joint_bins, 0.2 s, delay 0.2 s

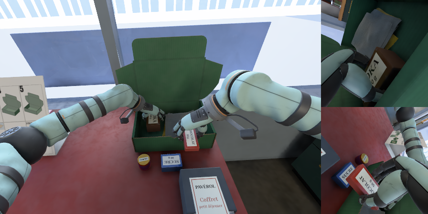R joints 87 51 -54 105 118 -76 -12, 506 -21 941, 23 4 -97, -17 99 0, 36, tips 13 11 105, 18 59 106, 4 59 105. L joints 81 47 -59 71 109 -59 -38, 682 124 833, 34 5 -94, -17 99 -1, 59, tips 13 -6 104, 17 -81 107, 3 -73 106. Torso joints 154. Base. Head 8 24. Camera 218 13 1277, 77 13 -62, 13 -99 -3

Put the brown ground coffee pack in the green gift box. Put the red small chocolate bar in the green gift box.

128 128 128 128 128 128 128 66 128 128 128 128 128 128 128 128 128 128 128 128 128 128 128 128 196 128 131 128 128 127 128 128 126 128 128 128 128 128 128 128
